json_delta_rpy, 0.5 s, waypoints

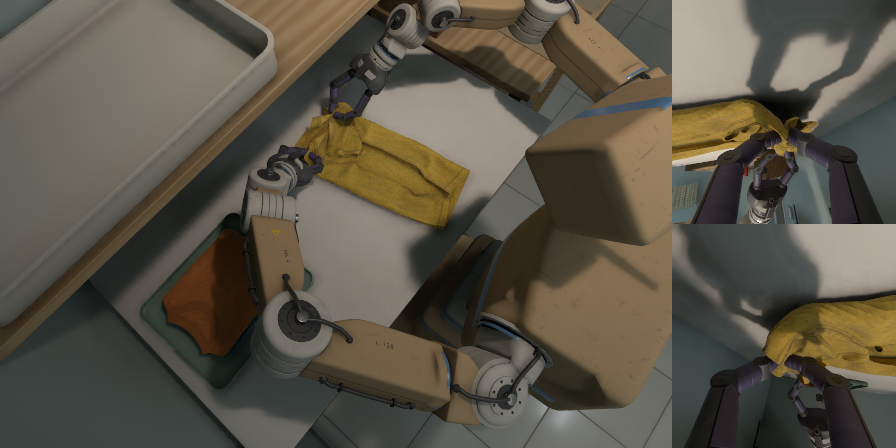R 592 -33 48, 29 68 -67, -95 25 -17, 1, tips 0 -11 144, 0 6 143. L 572 91 48, 28 -68 -68, 96 23 16, 2, tips 0 10 144, 0 -8 143. Base. Camera 194 380 826, 27 -24 -93, -78 -63 -6

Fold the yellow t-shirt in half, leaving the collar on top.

{"right": {"position": {"x": -25.7, "y": -8.0, "z": 35.0}, "rotation": {"roll": 0.5, "pitch": -11.0, "yaw": 11.3}, "thumb": {"thumb_x": 0.0, "thumb_y": 28.4, "thumb_z": -17.7}, "index": {"index_x": 0.0, "index_y": -37.2, "index_z": -28.2}}, "left": {"position": {"x": -28.9, "y": -4.1, "z": 35.0}, "rotation": {"roll": -0.3, "pitch": -11.1, "yaw": -10.0}, "grip": 0.00, "thumb": {"thumb_x": 0.0, "thumb_y": -27.8, "thumb_z": -17.4}, "index": {"index_x": 0.0, "index_y": 38.1, "index_z": -27.6}}, "base": {"forward": 0.1, "left": -0.3, "turn_left": 0.0}}
